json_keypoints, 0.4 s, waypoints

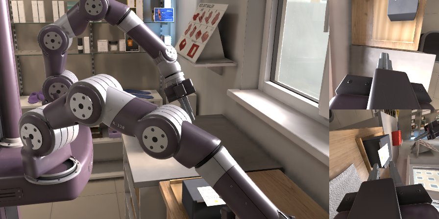R 472 -279 111, -2 94 -35, -1 35 94, 28. L 477 75 214, 33 -37 -87, -92 8 -38, 0. Base. Camera 169 -966 598, 20 93 -31, 98 -20 1
{"right": {"points": [474.3, -391.3, 153.0, 472.4, -287.2, 88.8, 472.1, -270.4, 134.0]}, "left": {"points": [438.2, 119.6, 318.2, 468.1, 76.1, 210.0, 486.6, 74.5, 217.6]}, "base": [0.0, 0.0, 0.000]}

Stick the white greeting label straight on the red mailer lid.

{"right": {"points": [472.7, -359.8, 116.6, 470.5, -249.6, 63.3, 470.1, -237.6, 110.0]}, "left": {"points": [438.0, 119.6, 317.8, 467.9, 76.1, 209.5, 486.4, 74.5, 217.1]}}
